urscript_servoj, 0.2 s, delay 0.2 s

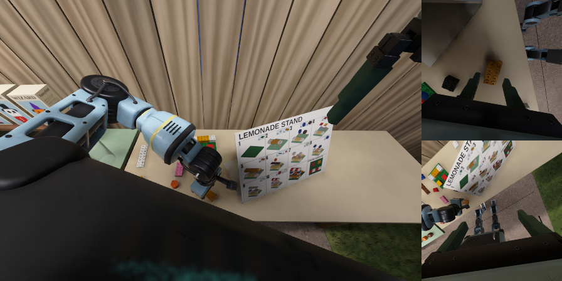R joints 128 33 -63 112 -58 116 -89, 337 -142 1252, 0 0 -100, 0 -100 0, 110. L joints 102 29 -115 125 -113 71 -5, 316 102 832, 0 0 -100, -96 27 0, 50. Torso joints 465. Base. Head 20 52. Camera 146 26 1376, 58 21 -79, 34 -94 0
servoj([2.2382, 0.5801, -1.1078, 1.9619, -1.0108, 2.0205, -1.5591]) # right
rq_move(0) # right
servoj([1.7737, 0.5022, -2.0088, 2.1743, -1.9683, 1.2380, -0.0811]) # left
rq_move(139) # left
set_torso([0.465])
set_base([0.000, 0.000, 0.0000])
set_head([0.3507, 0.9066])

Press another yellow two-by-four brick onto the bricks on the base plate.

servoj([2.2364, 0.5809, -1.1085, 1.9629, -1.0119, 2.0192, -1.5599]) # right
servoj([1.7766, 0.4898, -2.0150, 2.1743, -1.9677, 1.2337, -0.0941]) # left
set_base([0.000, 0.000, -0.0003])
